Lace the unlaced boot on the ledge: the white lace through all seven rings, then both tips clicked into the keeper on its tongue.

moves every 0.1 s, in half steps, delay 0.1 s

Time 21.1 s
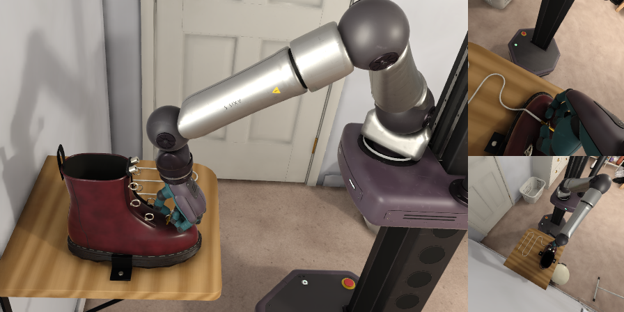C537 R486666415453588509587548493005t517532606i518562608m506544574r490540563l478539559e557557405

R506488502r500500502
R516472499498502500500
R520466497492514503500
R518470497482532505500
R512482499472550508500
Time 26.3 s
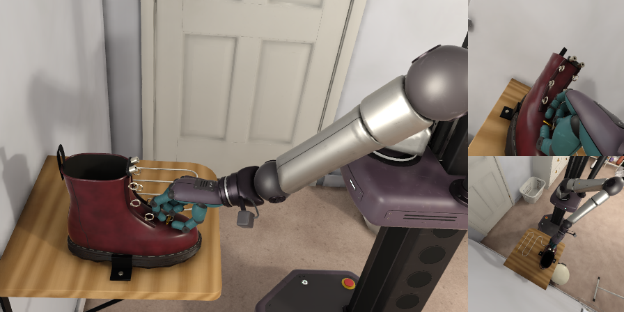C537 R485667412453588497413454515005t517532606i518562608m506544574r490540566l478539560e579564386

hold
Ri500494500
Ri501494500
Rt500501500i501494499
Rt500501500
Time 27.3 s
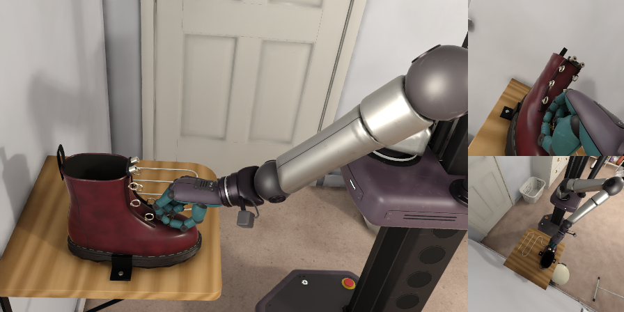C537 R485667412453588497412454514000t517537606i519552608m506544574r490540565l478539559e579564386

R503496492518484497500m500500497r500500497l501500497
R503496488522480497500m500500497
R503496490522480497500i500496498m500500497r500500497l500500498
R503498490522480495500m500500497r500500497l500500498
R503498490522480495500
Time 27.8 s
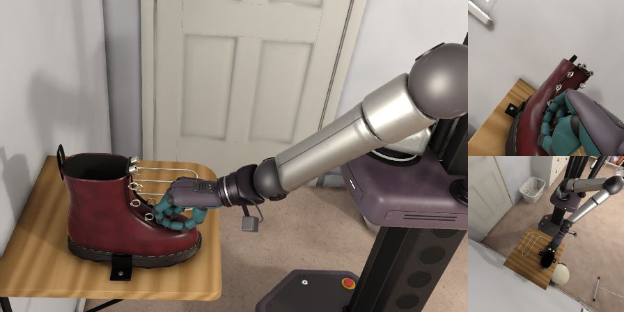C537 R485666410455589503411455498000t518537606i519552608m507544568r490540560l479539555e580563386

R505498490524478494500m500500497r500501498l500501498
R509502491528474496500
R516506493534470494500
R522510495544462491500t500504498m500501498r500501499l500501499
R526514492552454491500
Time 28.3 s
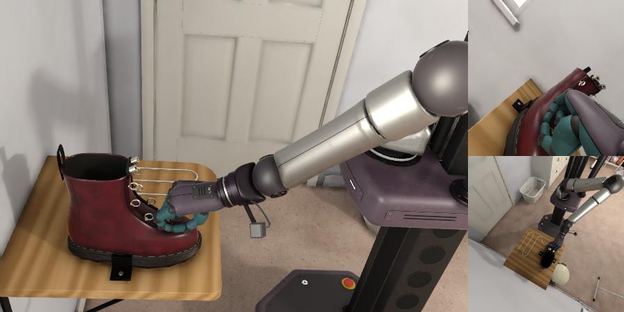C537 R487667408457590511411460477000t518537606i519552608m507544565r490541558l478540553e582563387

R528516494555450490500
R528516496551452491500i501495497r499501499
R522514499542462491500
R512512501528474494500
R506508504516486497500
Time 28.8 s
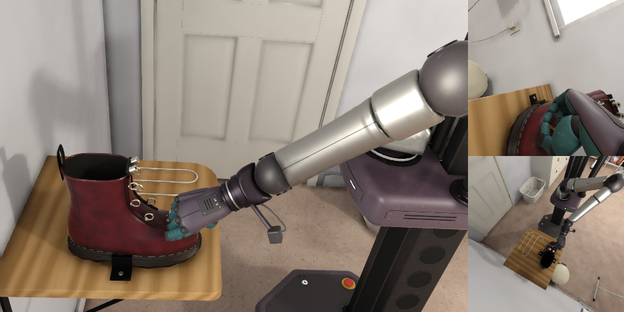C537 R491670408457585529422480441000t518537606i519552608m507545563r490542557l478541552e584562386

R502504504
hold
hold
Rt500503499i501497498
Rt500501499i500499499
Rt500499500i500501500
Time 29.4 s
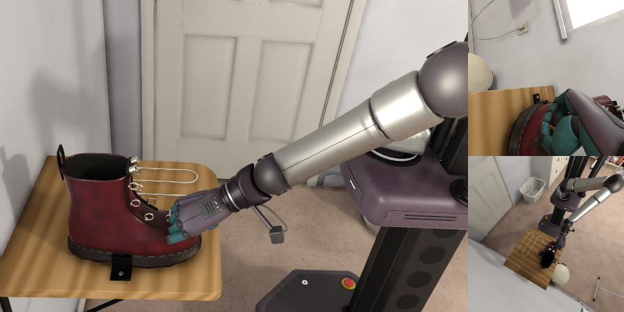C537 R492671408456584532426486435000t518537606i519552608m507545563r489542557l478541552e584562386

Rt500496500i499503500
Rt500494502i499505500
Rt500493501i499510500m500498503r500500502l500500502
Rt500497500i499508500m500499503r500498506l500500503
Rm500498508l501498505
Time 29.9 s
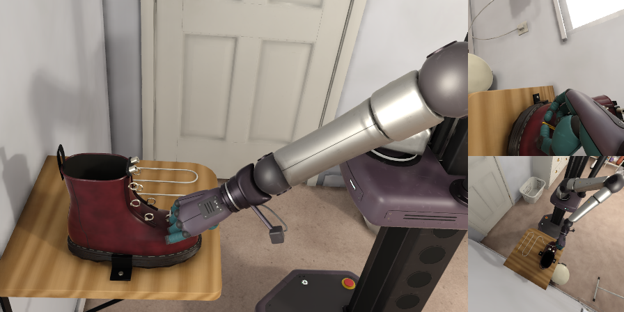C537 R492671408456584532426486435003t518532606i518557608m507545564r489542557l478541552e584562386

Ri500501500m500499507r500499503l500499503
Rm500500506r500500502
Rt500500501m500501504r500500502l500500502
hold
R500498502498500498500r500500502
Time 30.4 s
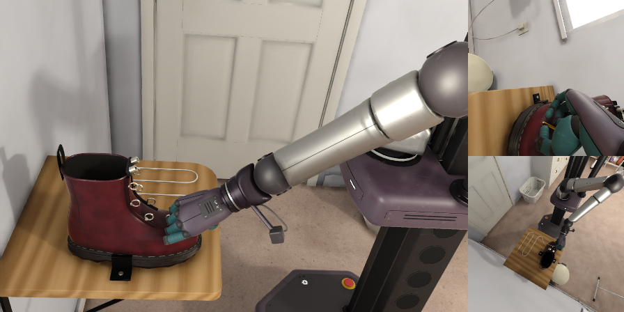C537 R492671408456584532426486435006t518531606i518562608m507543573r490540563l478540557e584562386

R499492508489498489500r500500502l501500501
R493484516479496479500e427426587
R488478527466492468500e395404639
R482476531462492464500t500501500l500499501e388408664
R486478525468492472500
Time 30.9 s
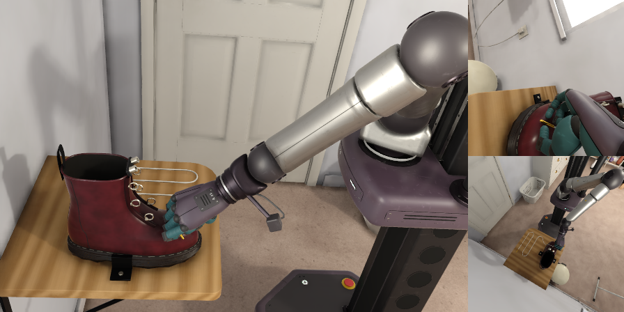C537 R491670409464590524425487435006t518531607i518562608m507543574r490540566l478540559e574554397

R491484515
Rl501500500
hold
hold
hold
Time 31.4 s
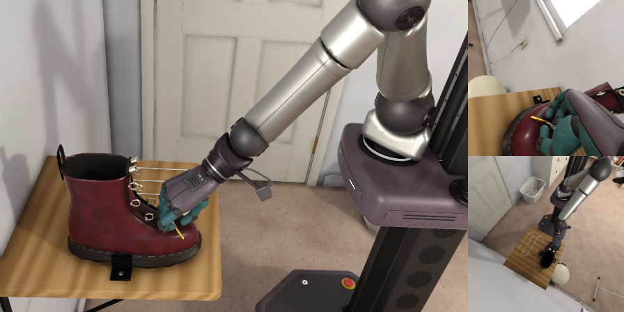C537 R490668412475596510426487434005t518532607i518562608m507543574r490540566l479539560e564545413

R496506500508488497500
R492510499516478495500
R492510501516480495500
hold
hold
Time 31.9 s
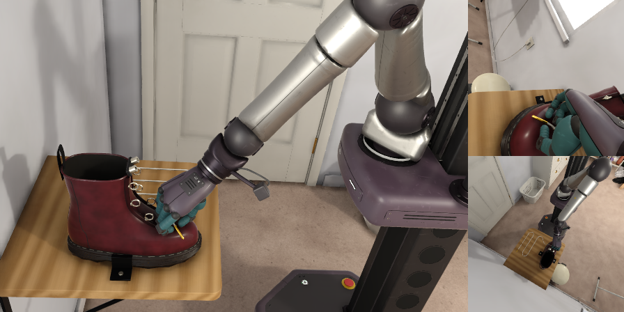C537 R489669411476596513431493428005t518532607i518562608m507543574r490540566l479539559e562545415

hold
R500500502500498500500
hold
hold
hold
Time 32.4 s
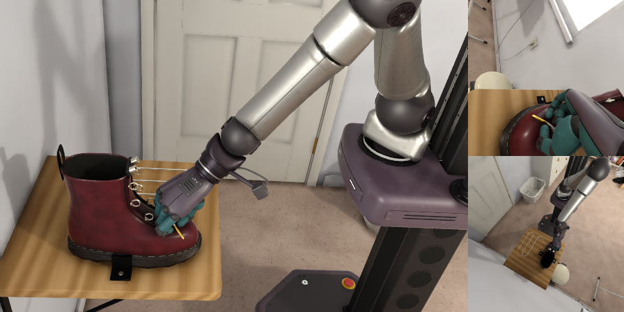C537 R488669411476596514433494426005t518532607i518562608m507543574r490540566l479539559e562545416

R500500502t500504500i500495501
Ri500495500
R500500502
Rt500502500i501495500
hold
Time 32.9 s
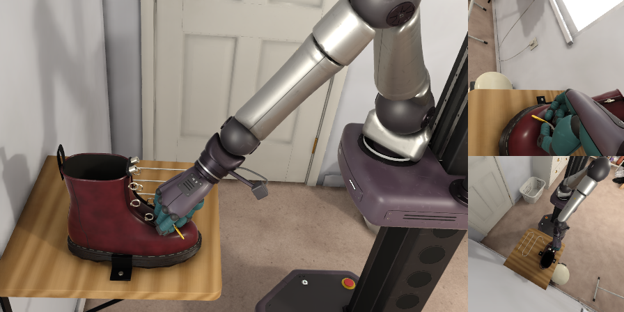C537 R488669411476596514433494426000t518536606i519557607m507543574r490540566l479539559e561545416

Rt500501500i501496500
Rt500498500i499500500
Rt500501499i500498499m500500499r500500499l500500499
Rt500503498i500496498m500500497r500500497l500500497
Rt500504498l501500497
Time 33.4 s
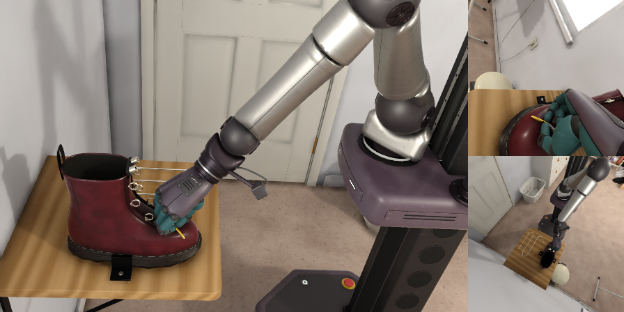C537 R488669411476596514433494426000t518536606i519554607m507543574r490540566l479539559e561545416

Rm500500497r500500497
R502496502m500500497r500500497l501501498
R506476498494504502500m500500497l500500498
R510450493488510505500m500500497r500500497l500500498
R515420483471522512500i501497499m500500497r500501497l500500498
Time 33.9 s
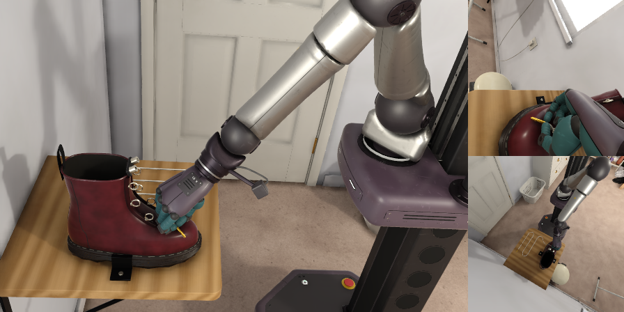C537 R488668411476596513433493426000t517537605i519552607m507544569r490540561l479540555e562545416

R517398477453536519500m500500497
R518384469439548524500m500500497r500501498l500501498
R514384471432554527500t500504499r500501498e582466505
R505412488432560527500i500496498m500501498l500501499
R491452513434562528500r500501499l500501499
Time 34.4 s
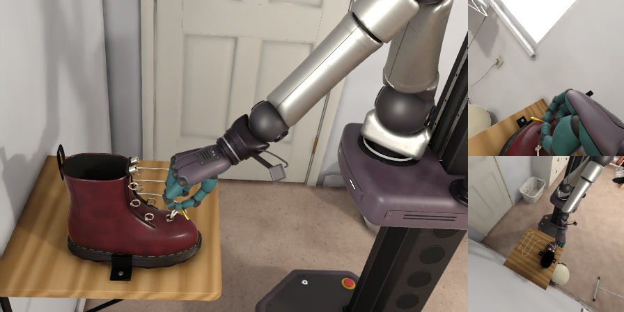C537 R491650405465593492420466450000t517537606i520552607m507544565r490541558l478540552e575536420

R469508544442564534500r500501499
R453552571452564539500
R449574577467554540500
R455576571480544537500m500500501r500500501l501500501
R463564550490528525500
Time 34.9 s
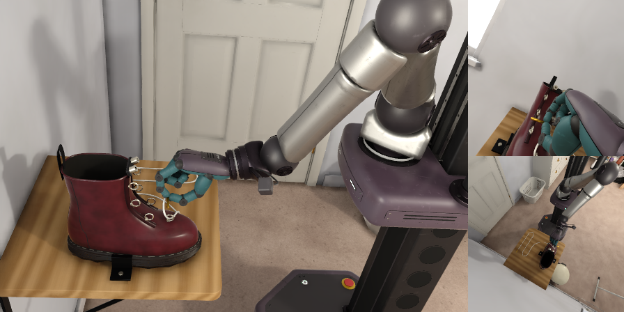C537 R484649411439576478422438503000t517538606i519552608m507545564r490542557l478541551e569549404

R472552528495516514500
R483532513
R492518505
hold
hold
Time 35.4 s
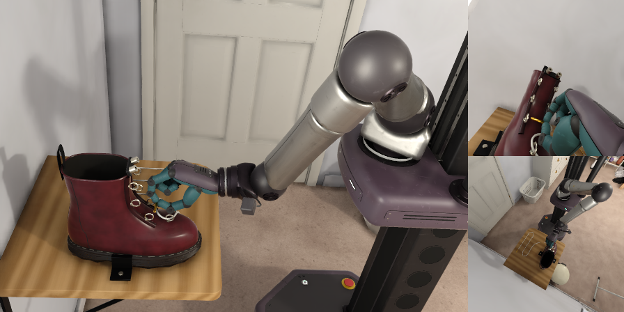C537 R478659418428568483430430515000t517538606i519552608m507545565r490542558l479541552e558565396

hold
R500496500509510491500
R502494500519520481500e550462497
R502490496524526474500
R504492496526530470500
